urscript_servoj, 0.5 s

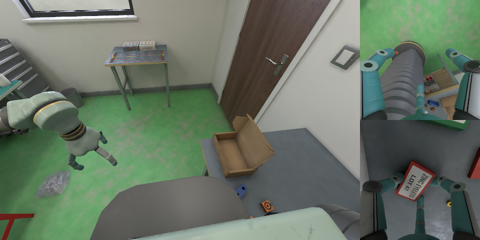R joints 122 124 -125 61 -129 90 22, 17 -773 15, 0 0 -100, 26 96 0, 56, tips 0 -46 146, 26 17 146, -27 17 146. L joints 98 59 -102 133 -121 101 42, 362 257 199, 0 0 -100, 100 0 0, 116, tips 0 66 147, 57 -33 146, -57 -33 146. Torso joints 417. Base. Head -8 48. Camera 101 -13 650, 66 -9 -74, -14 -99 0
servoj([2.1337, 2.1706, -2.1730, 1.0582, -2.2431, 1.5692, 0.3810]) # right
rq_move(155) # right
set_thumb([0.000, -0.046, 0.146]) # right
set_index([0.026, 0.017, 0.146]) # right
set_middle([-0.027, 0.017, 0.146]) # right
servoj([1.7161, 1.0331, -1.7738, 2.3196, -2.1122, 1.7543, 0.7326]) # left
rq_move(46) # left
set_thumb([0.000, 0.066, 0.147]) # left
set_index([0.057, -0.033, 0.146]) # left
set_middle([-0.057, -0.033, 0.146]) # left
set_torso([0.417])
set_base([0.000, 0.000, 0.0000])
set_head([-0.1396, 0.8364])

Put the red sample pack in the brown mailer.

servoj([1.8045, 2.2002, -1.8074, 1.4212, -2.2657, 1.8145, 0.5041]) # right
rq_move(182) # right
set_thumb([0.000, -0.030, 0.144]) # right
set_index([0.023, 0.005, 0.143]) # right
set_middle([-0.025, 0.007, 0.144]) # right
servoj([1.7146, 1.0337, -1.7746, 2.3186, -2.1132, 1.7528, 0.7320]) # left
set_thumb([0.000, 0.066, 0.146]) # left
set_base([0.000, 0.000, 0.0002])
